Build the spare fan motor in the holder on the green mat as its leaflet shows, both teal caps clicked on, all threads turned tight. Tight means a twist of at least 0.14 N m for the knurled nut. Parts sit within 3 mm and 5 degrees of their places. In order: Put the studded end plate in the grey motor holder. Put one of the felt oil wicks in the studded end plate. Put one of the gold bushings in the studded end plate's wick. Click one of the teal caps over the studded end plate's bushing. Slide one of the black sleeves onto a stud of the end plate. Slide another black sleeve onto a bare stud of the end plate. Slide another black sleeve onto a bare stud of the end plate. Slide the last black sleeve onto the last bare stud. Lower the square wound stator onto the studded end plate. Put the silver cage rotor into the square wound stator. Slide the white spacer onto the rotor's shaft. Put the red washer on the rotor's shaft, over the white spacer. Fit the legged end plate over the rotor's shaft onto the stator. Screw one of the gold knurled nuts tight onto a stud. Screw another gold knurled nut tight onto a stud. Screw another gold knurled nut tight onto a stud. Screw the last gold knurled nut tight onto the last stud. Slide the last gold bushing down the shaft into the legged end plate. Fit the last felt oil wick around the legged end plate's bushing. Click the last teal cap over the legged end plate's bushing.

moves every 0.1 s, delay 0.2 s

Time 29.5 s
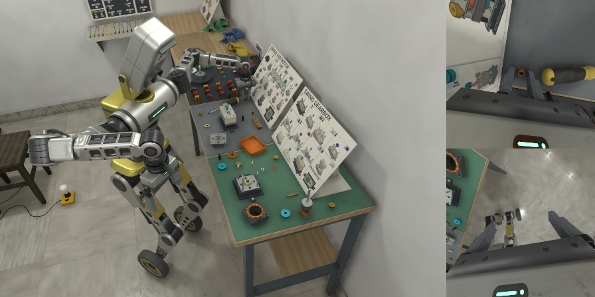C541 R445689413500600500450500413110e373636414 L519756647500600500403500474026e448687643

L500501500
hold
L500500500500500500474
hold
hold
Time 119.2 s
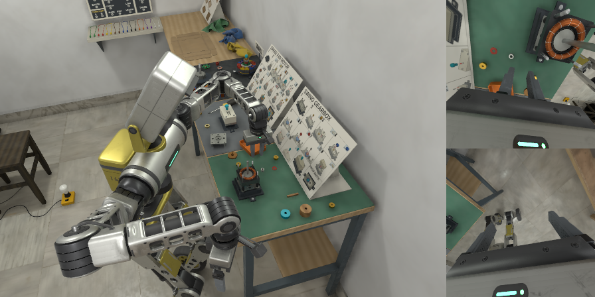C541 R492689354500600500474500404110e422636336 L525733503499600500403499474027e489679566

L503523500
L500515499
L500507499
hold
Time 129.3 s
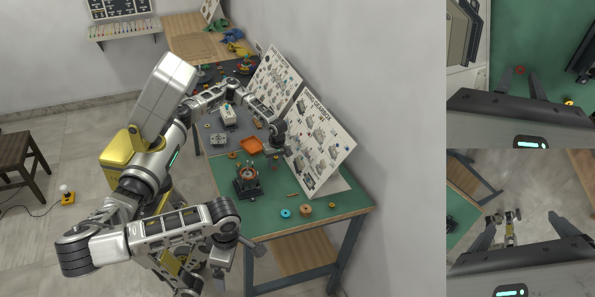C541 R492689354500600500474500404110e422635336 L544754507500600500403500474034e497684560

hold
hold
hold
L500502500500500500466
hold
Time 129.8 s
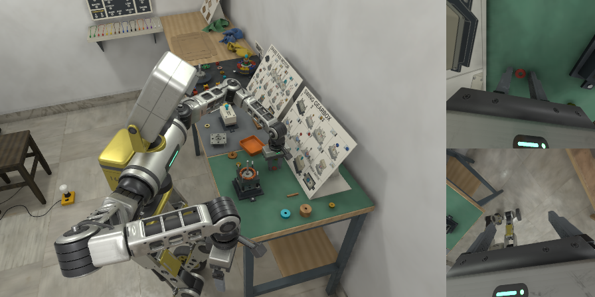C541 R492689354500600500474500404110e422635336 L544759507500600500403500474033e497686559

hold
hold
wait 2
L499491499
L496479497
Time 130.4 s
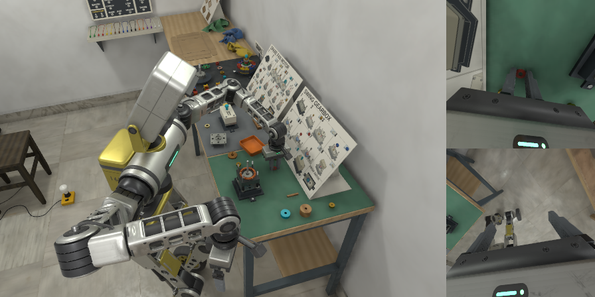C541 R492689354500600500474500404110e422636336 L544759507500600500403500474020e497686559

L488466490
L480457483e499486502
L474455479e501485500
L470456476e504488497
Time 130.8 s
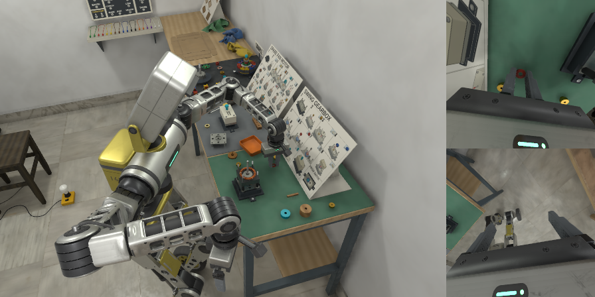C541 R492689354500600500474500404110e422636336 L542750505500600500403500474020e496684560

Re500501500 L468456474e507487493
L468456473
L468456473
L469457474
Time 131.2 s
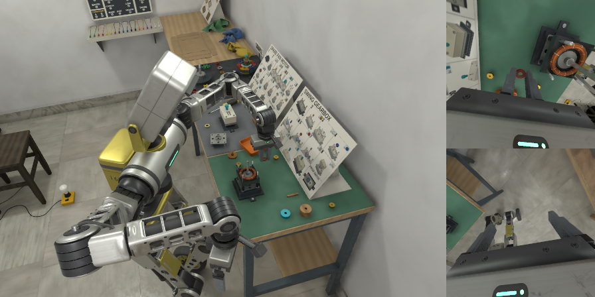C541 R492689354500600500474500404110e422635336 L529730494501600500403501474020e498677559

L472462477
L476470480
L485486487
L494501495
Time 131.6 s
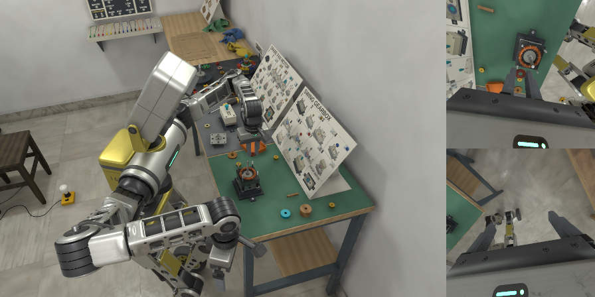C541 R492689354500600500474500404110e422635336 L516712483501600500403501474020e503670553

L499505499
hold
hold
hold
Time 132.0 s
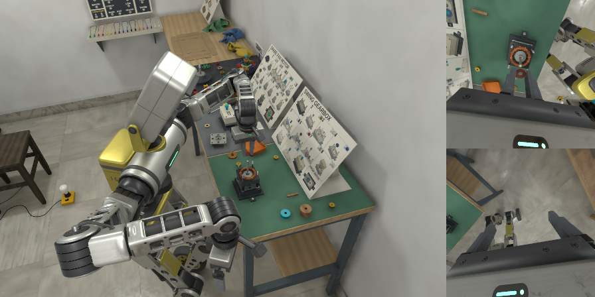C541 R492689354500600500474500404110e422635336 L512709480500600500403500474020e506669550

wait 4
L500505500
L500509500
L500511500
L500511499
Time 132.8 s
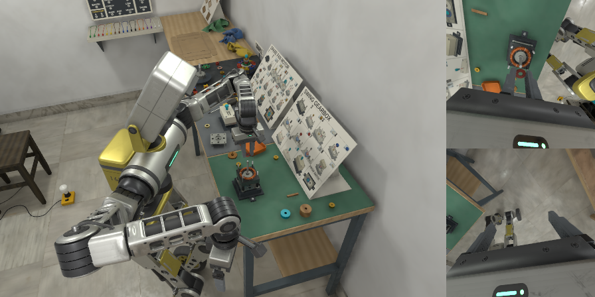C541 R492689354500600500474500404110e422635336 L512711480500600500403500474020e506669550

L501511499
L501510500
L500508500
L499506500
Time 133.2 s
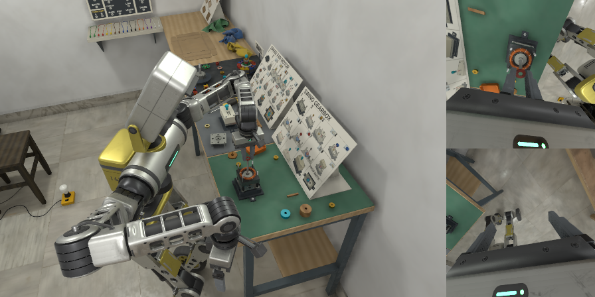C541 R492689354500600500474500404110e422635336 L512715479500600500403500474020e506671550

L500505500
L500505500
Le499497501
hold
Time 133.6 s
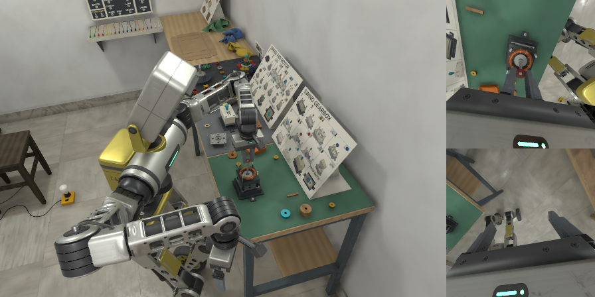C541 R492689354500600500474500404110e422635336 L512718479500600500403500474020e506672551

hold
hold
L501510500
L500522500
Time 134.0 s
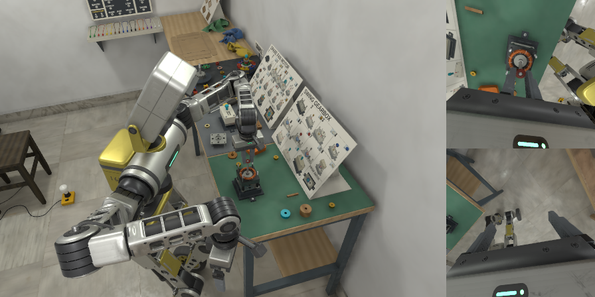C541 R492689354500600500474500404110e422636336 L512719479500600500403500474020e505672551

L500528500
L500528500
L500522501
L500514501
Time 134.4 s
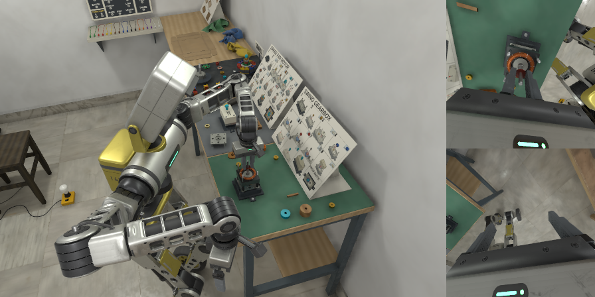C541 R492689354500600500474500404110e422636336 L512728479500600500403500474020e506675551

L500506500
hold
hold
L500500500500500500510
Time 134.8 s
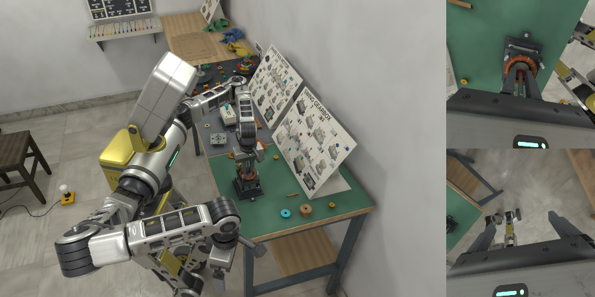C541 R492689354500600500474500404110e422636336 L512733479500600500403500474020e505678551

L500500500500500500508
hold
hold
hold
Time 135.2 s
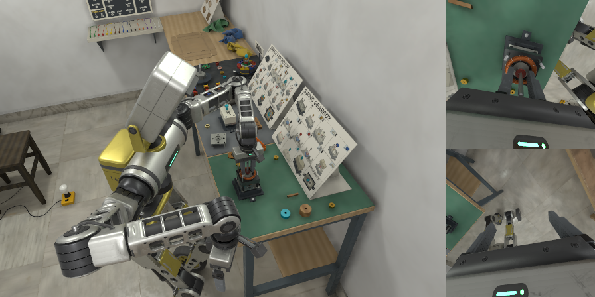C541 R492689354500600500474500404110e422636336 L512733479500600500403500474028e505678551

hold
L500489500500500500540
L502479503500501500540
L508475515500501500540
L514477530500502500530
L519489542500503500500
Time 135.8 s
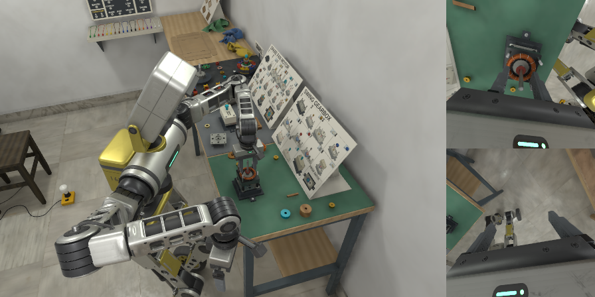C541 R492689354500600500474500404110e422636336 L513729480500600500403500475060e505676552

L523502549500503501500
L525509553501503501500
L524509553501504500500
L519510554500504499500
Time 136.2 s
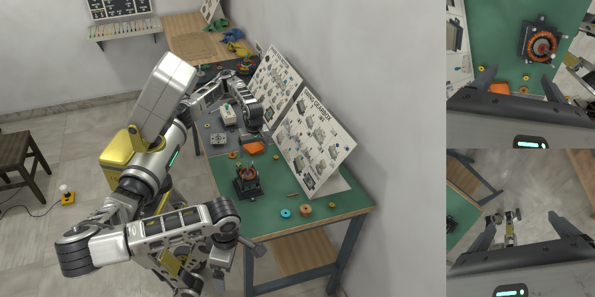C541 R492689354500600500474500404110e422636336 L520724497500600499402500478090e493677563

L512510555500504499500
L496511553501504500500
L480511549501504500500
Re501500500 L464510541500504500500e443504515
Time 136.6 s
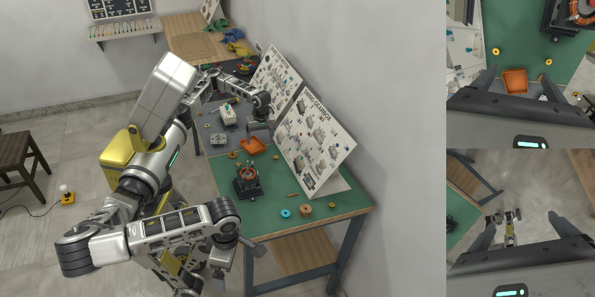C541 R492689354500600500474500404110e422636336 L528728522500600499401500484090e477679573

L454509534500504500500
L451509529500504500500
L449508528501504500500e434502497
L449508528501503500500e430502491
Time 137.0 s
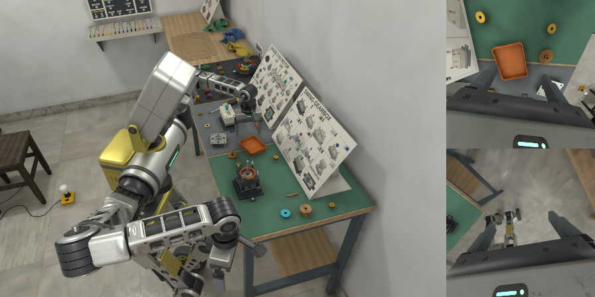C541 R492689354500600500474500404110e422636336 L513733540500600500400500490090e452680578

L450509527500503500500e433501483
L455509524500503501500e441500480
L464508520500502501500e455500480
L479510512500501501500
